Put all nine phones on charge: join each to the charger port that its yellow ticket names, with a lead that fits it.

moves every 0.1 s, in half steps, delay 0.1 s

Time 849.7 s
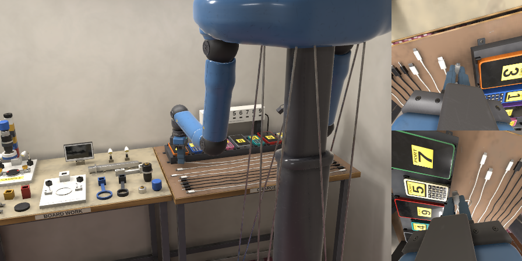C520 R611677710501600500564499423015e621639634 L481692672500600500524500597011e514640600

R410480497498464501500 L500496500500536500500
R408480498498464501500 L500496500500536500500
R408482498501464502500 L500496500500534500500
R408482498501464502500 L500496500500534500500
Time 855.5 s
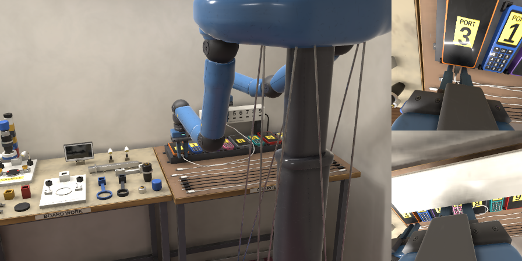C520 R532663731500600500597500522026e581607668 L482687679500600501597500524021e512639606

R515468435500514500500 L501462495500490500500
R528494409500522500500 L502472496498480501500
R549512410500526500500 L503478494498476501500
R570520426498528501500 L507482491500474500500
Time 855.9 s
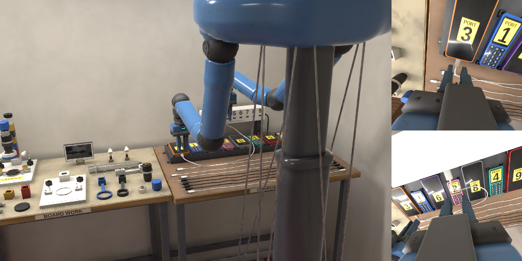C520 R538660715500600501600500508026e588621656 L482680678499600500594500535021e512639606

R588528448497528499500 L509486488499474498500
R599532467499528498500 L512490486499474498500
R603532481500526500500 L514496485500474500500
R602530488500526500500 L514498485500474500500
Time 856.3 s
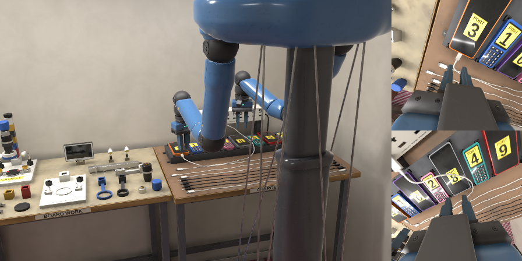C520 R558666707500600501599501487026e602632644 L485678675500600500585500553021e513640603

R603530486499528498500 L513498483500476500500
R603530481499528498500 L513500483500476500500
R600528476500526500500 L513502483500474500500
R598528473500526500500 L513502483500474500500
